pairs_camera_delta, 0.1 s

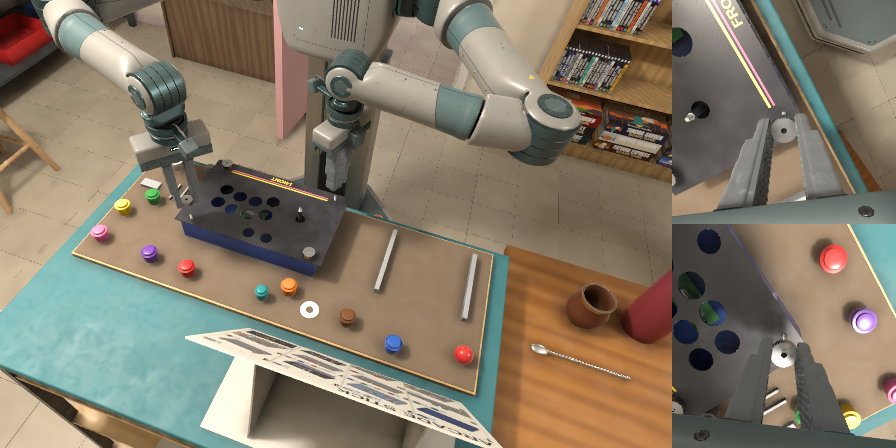R -304 -53 915, -8 63 77, -87 34 -37, 22. L 1 -96 981, -8 62 78, 62 -58 53, 23. Base. Camera 825, 8 -63 -77

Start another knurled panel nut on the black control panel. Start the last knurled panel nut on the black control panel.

R: position x=-3 y=+18 z=+21 rotation rx=-0.1 ry=-0.1 rz=-0.1 grip=-8 | L: position x=-2 y=+18 z=+22 grip=-10 | base forward=+0 left=+0 turn_left=+0.0
